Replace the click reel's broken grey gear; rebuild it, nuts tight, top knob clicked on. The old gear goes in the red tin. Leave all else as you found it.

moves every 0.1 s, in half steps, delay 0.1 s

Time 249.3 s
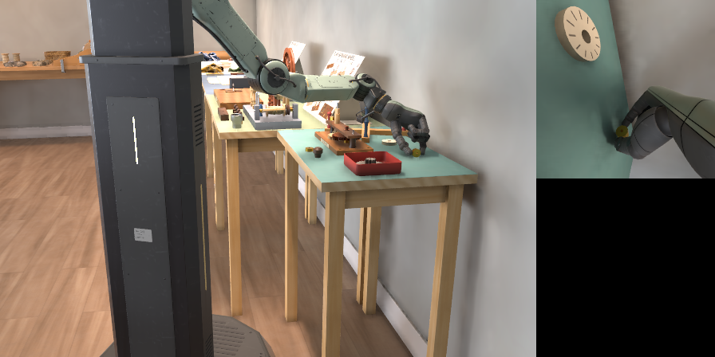C517 R618596649515571431598500522011t519535649i521576650m508553588r487549579e505538639

Rm500500496r500500496
R500494500t502516496i502485496m500500496r500500497
R500488500m500500496r500500497
R500482500m500500496r500500497
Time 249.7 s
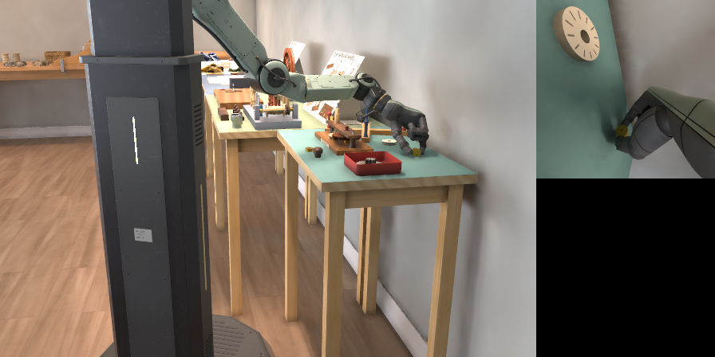C517 R618595649515571431598500522009t520536648i521576650m508553583r487549575e505538639

R500478500m500500496r500501497
R498472501507500502500
R496468499518500503500m500500497r500501497
R495460497526500505500m500501497r500501497
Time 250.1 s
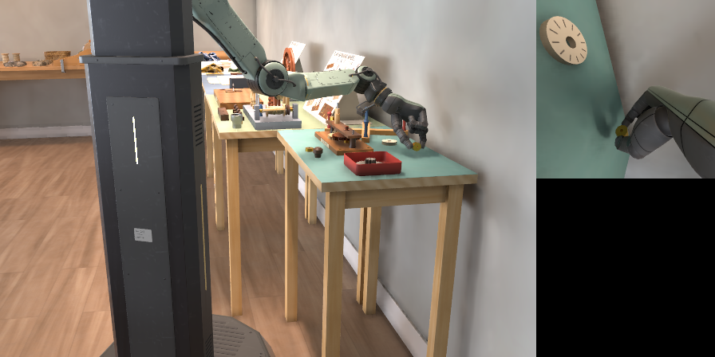C517 R617590650515574434598500522009t520536648i521576650m508553579r487550571e504539638

R493452496531500508500
R489450497534500509500m500501498r500501498
R487454498536502508500
R482462501536502508500
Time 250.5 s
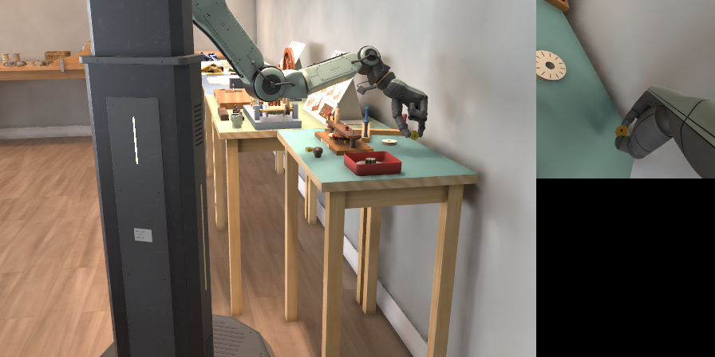C517 R615581650511588454597500522010t520536648i521576650m508554576r487551568e502542633

R473472501536502508500
R465480502534502509500
R459484503534502509500
R457490504536502508500
